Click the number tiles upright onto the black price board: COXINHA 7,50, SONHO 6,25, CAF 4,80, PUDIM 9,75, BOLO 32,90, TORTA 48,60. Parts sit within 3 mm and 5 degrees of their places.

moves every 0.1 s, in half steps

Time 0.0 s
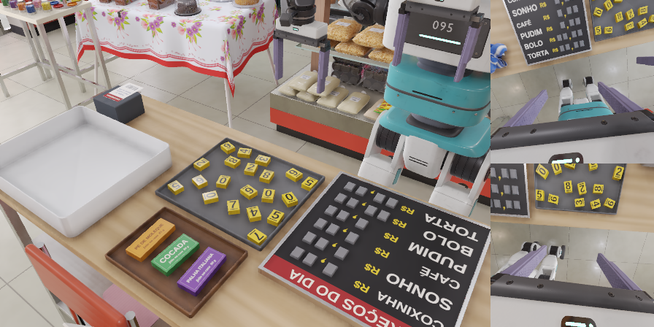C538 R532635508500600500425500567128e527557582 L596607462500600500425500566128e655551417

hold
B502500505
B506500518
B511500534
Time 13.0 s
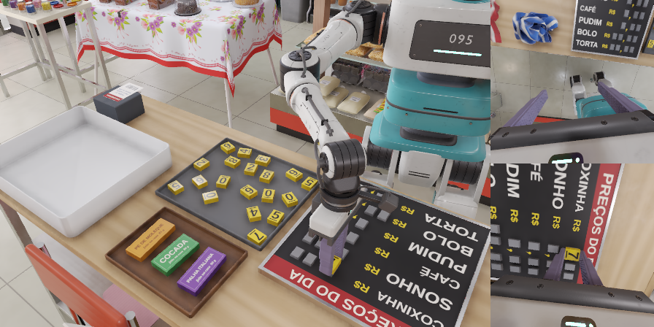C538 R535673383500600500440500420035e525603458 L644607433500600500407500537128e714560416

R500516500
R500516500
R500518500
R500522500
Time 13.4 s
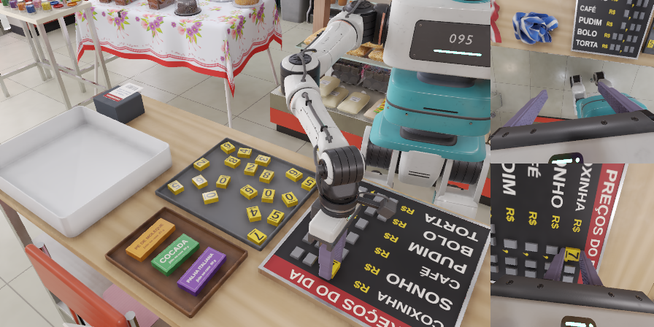C538 R535676383501600500441500419035e525604458 L644607433500600500407500537128e714560416

R500532500e504508497
R500538500
R498542500
R498544500
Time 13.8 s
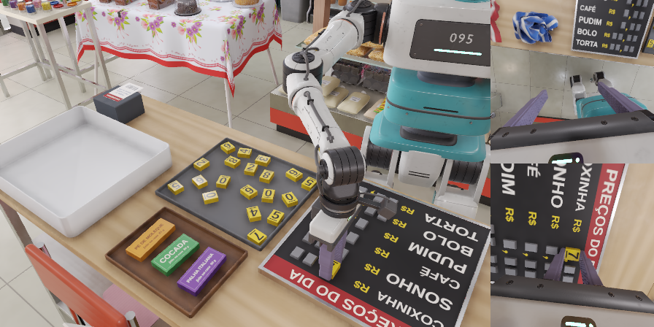C538 R535676383500600500441500419035e526604457 L644607434500600500407500537128e714560416

R498542500
R498528500
R498514500
R500504500
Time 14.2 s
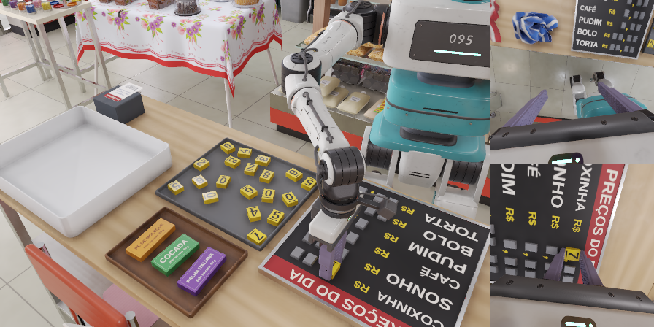C538 R535676383500600500441500419035e526604457 L644607433500600500407500537128e714560416

R500496500
R500494500
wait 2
R500496500500500500510
R500498500500500500506
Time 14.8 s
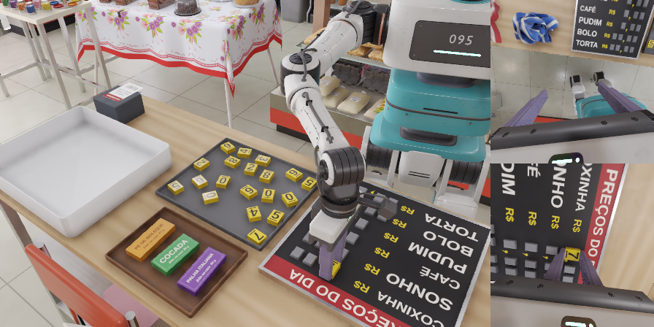C538 R535676383500600500441500419035e525604458 L644607433500600500407500537128e714560416

hold
hold
hold
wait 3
R500502502
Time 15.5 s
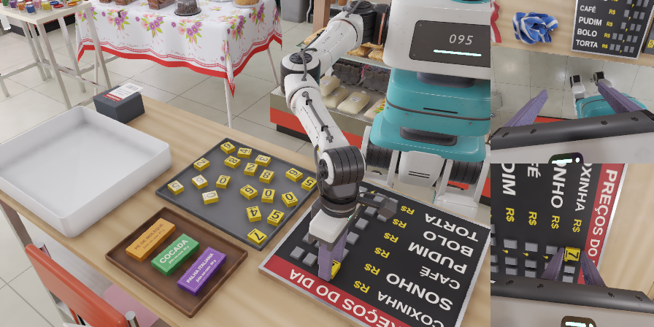C538 R535676383500600500441500419041e525603458 L644607433500600500407500537128e714560416

R500504502
hold
hold
hold
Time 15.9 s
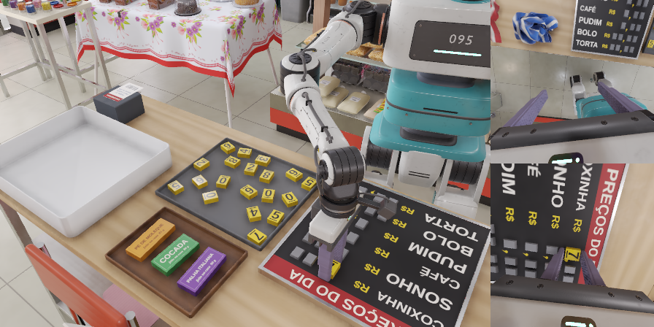C538 R535677383500600500441500419041e525604458 L644607433500600500407500537128e714560416

R500490500
R500482500
R500476500
R498474502500500500495
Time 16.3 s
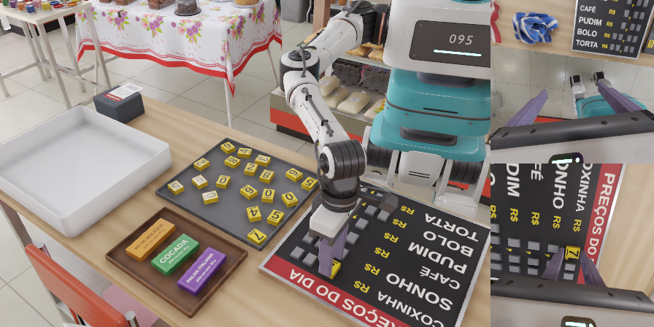C538 R535672383500600500441500419041e525602458 L644607433500600500407500537128e714560416

R489478508500502500500
R474484520
R453488537500504500500
R433490554500506500500e441490555
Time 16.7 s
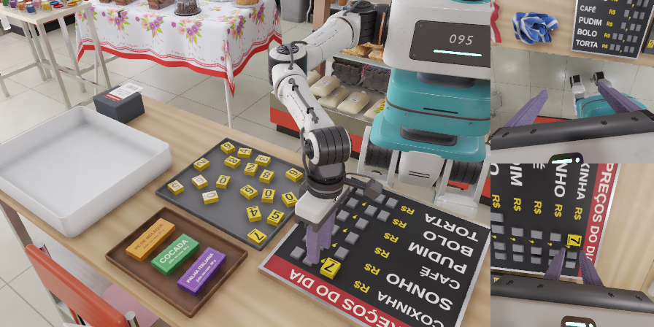C538 R527669390500600500439500421036e519601463 L644607433500600500407500537128e714560416

R416494568500506500500e433490572
R406496578500508500500e434496580
R400498580502508500500e443496583
R400500580502508500500
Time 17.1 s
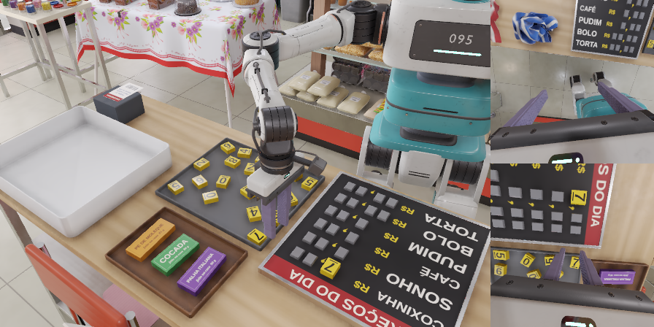C538 R506668407500600500434500425036e505599480 L644607433500600500407500537128e714560416

R402500580502508500500
R402500580502508500500
R400500580500508500500
R400502580500508500500
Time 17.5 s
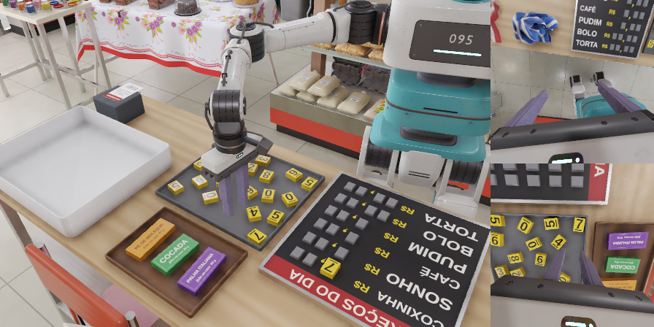C538 R487668422500600499430500428036e497600497 L644607433500600500407500537128e714560416

R402502580502508500500e484494559
R402500580502508500500
R402500578500508500500
R402504578500508502500
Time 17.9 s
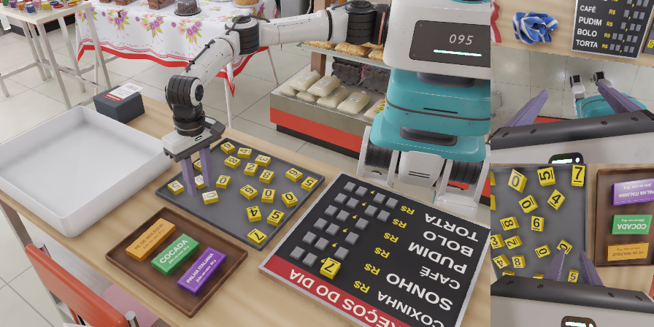C538 R462668442501600500425500433036e494599509 L644607433500600500407500537128e714560416

R411508571500506502500
R425510559500506500500
R447512542
R469514524500502502500
